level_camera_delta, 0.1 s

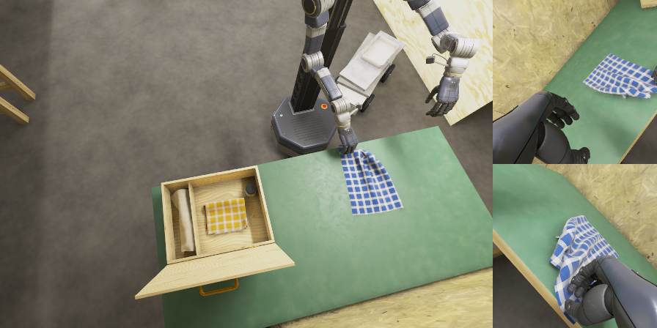R 496 1193 591, 5 99 -9, 48 -11 -87, 10, tips 15 35 124, 21 60 125, 4 60 125, -12 60 122, -27 62 109. L 764 936 653, 0 100 0, 10 0 100, 46, tips 15 -16 124, 21 -77 125, 4 -77 125, -13 -78 122, -28 -80 109. Base. Camera 2060, 0 92 39, 100 0 0

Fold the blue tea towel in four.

R499501502500500500515t501488502i500503500m500503500r500503500l500503500 L500500500500500500501t500500500i500499500m500500500r500499500l500500500
